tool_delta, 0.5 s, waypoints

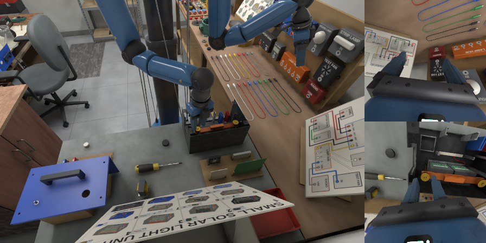R 60 570 466, 0 100 0, 87 0 49, 33. L 496 410 704, 36 93 -12, 32 0 95, 94. Base. Camera 726, -1 76 64, 100 1 0

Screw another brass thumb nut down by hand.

R500500500500500380500 L500500500 B500500500
